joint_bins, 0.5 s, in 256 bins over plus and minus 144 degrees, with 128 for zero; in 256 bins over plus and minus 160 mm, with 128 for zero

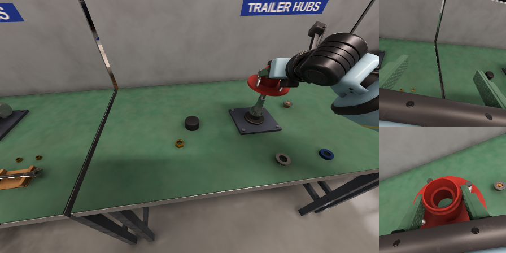R joints 106 48 -61 107 39 -75 -125, 675 -262 208, 85 -1 -53, -2 -100 -1, 58. L joints 12 74 89 134 -83 92 27, 331 444 389, 92 -9 -38, -9 -100 2, 110. Torso joints 375. Base. Camera 209 1 428, 70 1 -71, 2 -100 0

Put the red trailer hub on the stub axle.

125 129 127 129 124 130 130 111 128 128 128 128 128 128 128 255 128 128 128 128
